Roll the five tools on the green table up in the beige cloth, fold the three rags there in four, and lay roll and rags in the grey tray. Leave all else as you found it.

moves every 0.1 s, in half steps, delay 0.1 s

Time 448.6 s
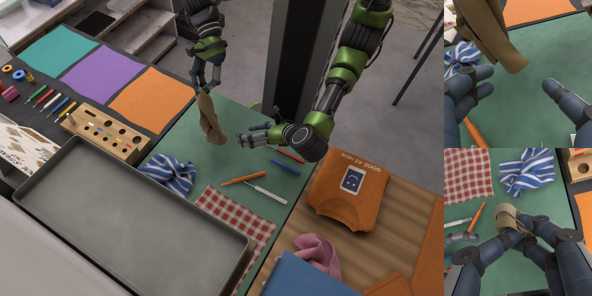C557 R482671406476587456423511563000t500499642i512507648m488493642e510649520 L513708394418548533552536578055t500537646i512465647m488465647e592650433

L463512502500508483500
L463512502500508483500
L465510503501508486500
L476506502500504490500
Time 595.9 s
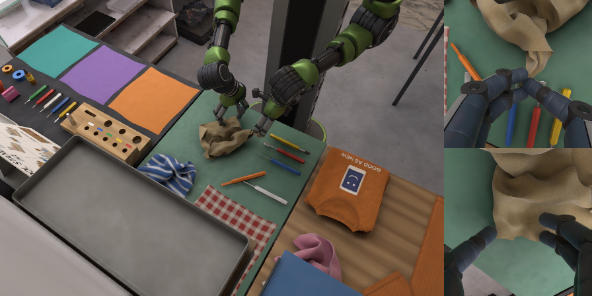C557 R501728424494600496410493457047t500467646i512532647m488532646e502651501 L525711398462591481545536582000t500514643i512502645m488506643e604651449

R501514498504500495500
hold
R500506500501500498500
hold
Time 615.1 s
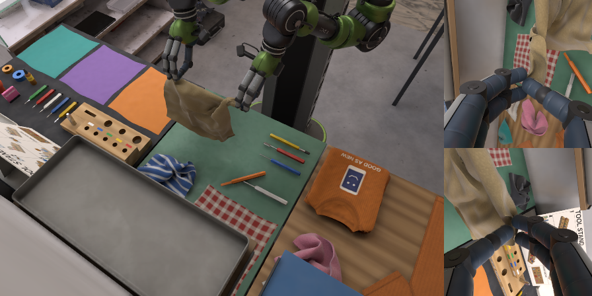C557 R463657408471563428451426455000t500486645i512502647m488503647e507651507 L509659382450562440531578555000t500515643i512497645m488498645e597651444

R510498497 L526506495506506502500i500480501
R519498492 L541510496508508503500m500488500
R526496489 L555516497509508504500
R535494484 L569520495509508504500
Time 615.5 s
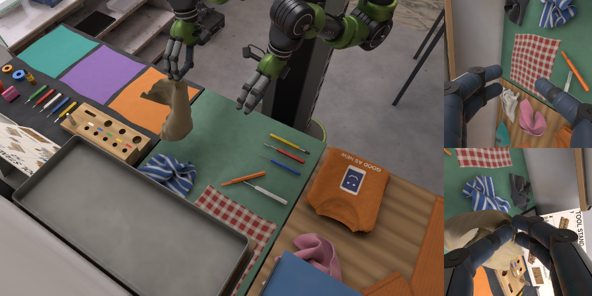C557 R465657407471563428451426455000t500486645i512502647m488503647e506651507 L514660381447564444531576557038t500529646i512473647m488473647e601651447

R536494482 L574522496508508503500
R528496486 L555516497506506502500
hold
L509502502
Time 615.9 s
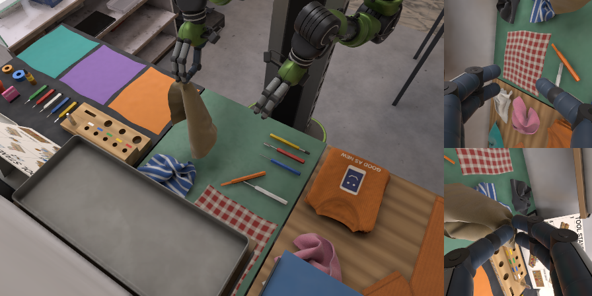C557 R470657404471563428451425455000t500486645i512502647m488503647e505651506 L525664380444565449532574559039t500529646i512472647m488472646e607651453

hold
hold
hold
L502498501
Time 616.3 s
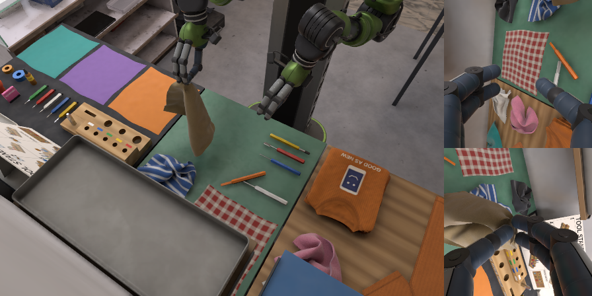C557 R470657404471563428451426455000t500486645i512502647m488503647e505651506 L525664380444565449533574559039t500529646i512472647m488472646e607651453

R503498502
R502498504
R502498504 L502498501
hold
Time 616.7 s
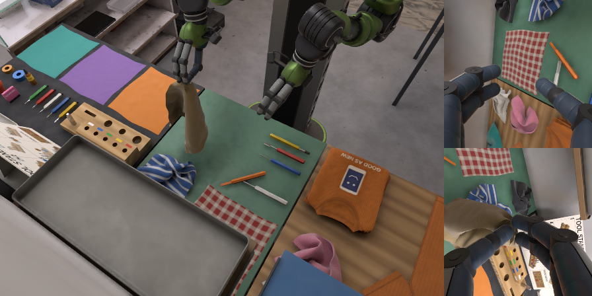C557 R470657404471563428451426455000t500486645i512502647m488503647e505651506 L525664380444565449533574559039t500529646i512472647m488472646e607651453

L502498501
hold
hold
hold
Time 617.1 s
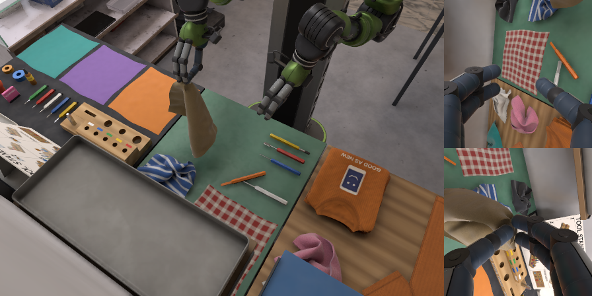C557 R470657404471563428451426455000t500486645i512502647m488503647e505651506 L525664380444565449533574559039t500529646i512472647m488472646e607651453

R502494501 L502494501
R502480501e500482500 L502480501e502482501
R502462501e500464500 L502462501e502464501
R502446501e500448500 L500446503e500448500
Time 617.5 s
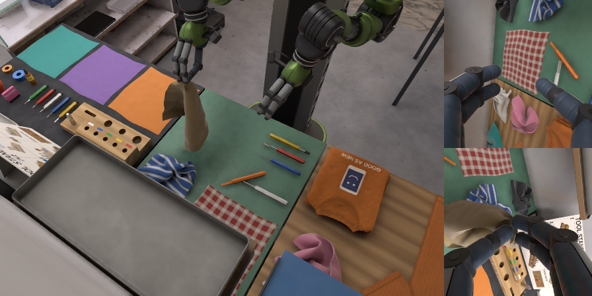C557 R470655404471563428451426455000t500486645i512502647m488503647e505649506 L525662380444565449533574559040t500529646i512472647m488472646e606648452

R502440504e498446499 L502442504e500446500
R502442504e498448499 L500442503e500448500
R500454503e500448503 L502454501e503448502
R502474501 L502472501
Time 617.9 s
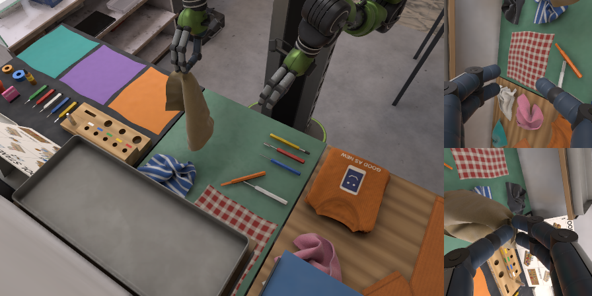C557 R470645404471563428451425455000t500486645i512502647m488503647e505639506 L525652380444565449533574559040t500529646i512472647m488472646e606639452

hold
hold
hold
hold
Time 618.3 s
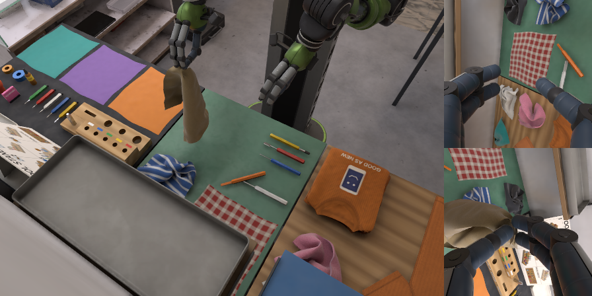C557 R471643404471563428451426455000t500486645i512502647m488503647e505637506 L525650380444565449533574559040t500529646i512472647m488472646e607637453

hold
hold
R500498503
hold
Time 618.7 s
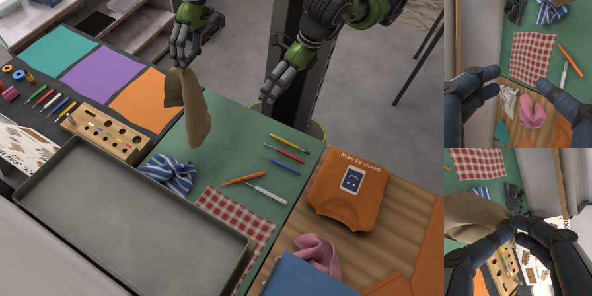C557 R471643404471563428451426455000t500486645i512502647m488503647e505637506 L525650380444565449533574559040t500529646i512472647m488472646e607637453

hold
hold
hold
hold
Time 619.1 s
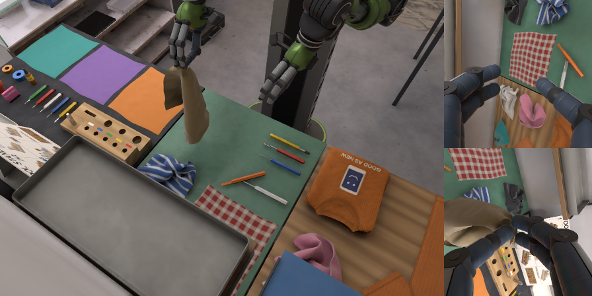C557 R470643404471563428451426455000t500486645i512502647m488503647e505637506 L525650380444565449533574559040t500529646i512472647m488472646e607637453

hold
hold
hold
hold
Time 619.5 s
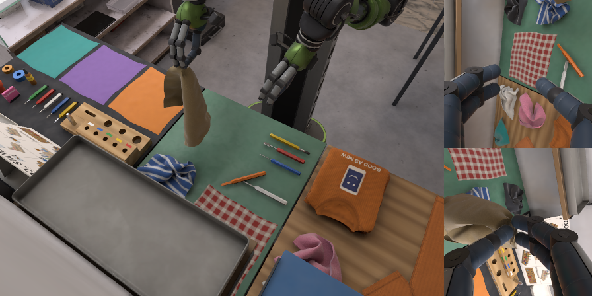C557 R470643404471563428451426455000t500486645i512502647m488503647e505637506 L525650380444565449533574559040t500529646i512472647m488472646e607637453

hold
hold
hold
hold
